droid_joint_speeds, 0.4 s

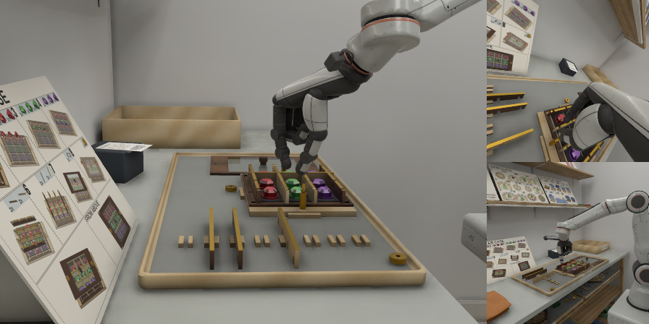R joints -20 3 111 -67 69 74, 602 49 114, 7 -8 -99, 65 -75 10, 3, tips 22 49 177, 22 84 178, 9 62 105, -14 57 94, -30 56 84. Torso joints 373. Base. Camera 765 954 332, -7 -97 -23, -100 7 2

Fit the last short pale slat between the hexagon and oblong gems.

[-0.11, 0.01, 0.06, 0.48, -0.99, -0.71, 0.97, 0.000, 0.000, 0.000, 0.000, 0.000, 0.000, 0.000, 0.000, 0.000, 0.000, 0.000, 0.000, 0.000, 0.000, 0.000, 0.000, 0.000, 0.000, 0.000]
